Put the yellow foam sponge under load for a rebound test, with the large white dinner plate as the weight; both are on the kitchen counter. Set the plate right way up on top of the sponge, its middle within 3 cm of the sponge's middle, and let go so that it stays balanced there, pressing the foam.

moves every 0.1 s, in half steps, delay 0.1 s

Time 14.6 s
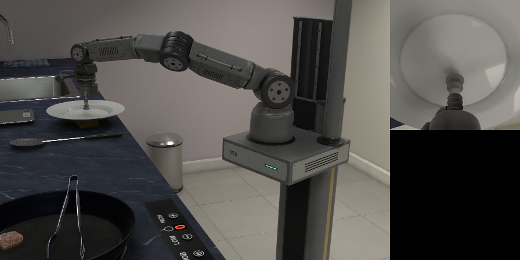C517 R404607675490599502485496599040e489547635

R517444496509500547500e566410446
R523444494509500549500e574412459
R531444495509500547500
R537448496510500545500
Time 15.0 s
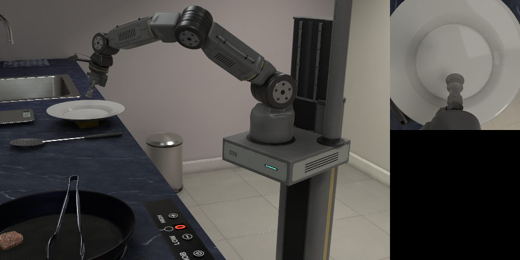C517 R407597674459591507488487598040e500531627

R541454494508500541500
R539464494507500533500
R533474495506500523500
R516488498
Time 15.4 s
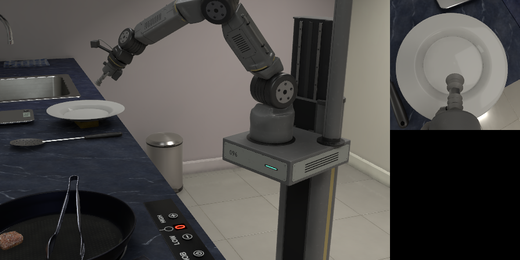C517 R416586673433573512493478597040e519514629

hold
R498502500
R500500500
hold
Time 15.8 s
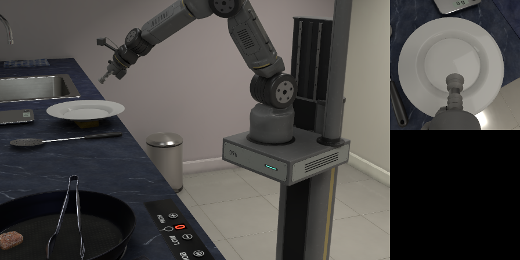C517 R418585673430570513494476597040e523512631

hold
hold
hold
hold
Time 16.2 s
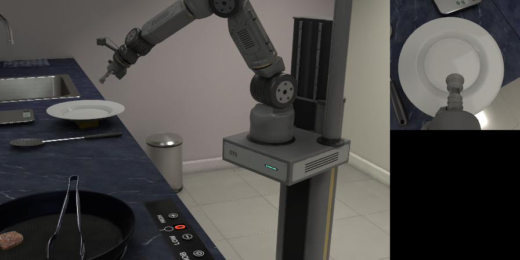C517 R418584673430570513494476597040e523512631

hold
hold
hold
hold
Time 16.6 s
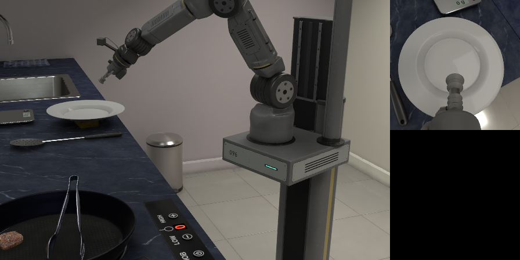C517 R418584673430570513494476597040e523512631

done
